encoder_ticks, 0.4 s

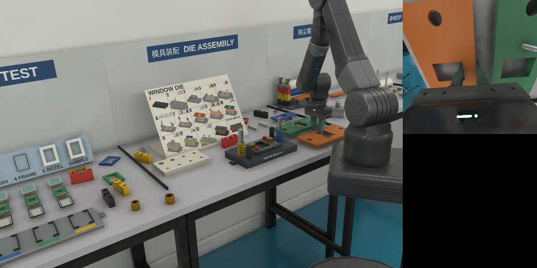R joints 51 44 110 0 26 -106, 244 -336 20, 0 0 -100, 81 -58 0, 28. Torso joints 464. Base. Camera 127 1200 600, 38 -86 -35, -92 -38 -7
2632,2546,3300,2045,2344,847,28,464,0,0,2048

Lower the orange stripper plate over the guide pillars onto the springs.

2630,2526,3301,2046,2364,849,0,464,0,0,2048
